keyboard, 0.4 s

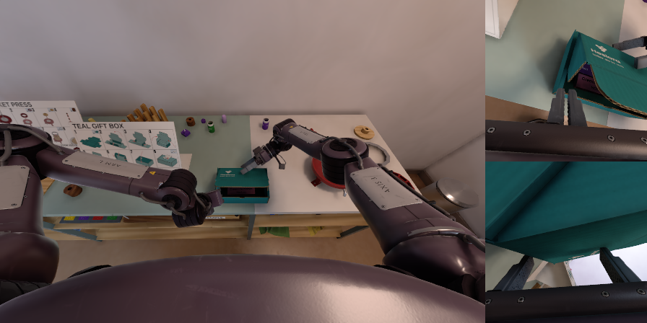R 5 602 389, -82 40 -40, -1 -72 -69, 96. L -113 569 251, 9 81 58, 95 -23 19, 5. Base. Head 0 54. Camera 699, 0 81 58, 100 0 0

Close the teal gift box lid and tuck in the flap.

R> a1 L> d1 r19 s21 k21 q18 l17 x5
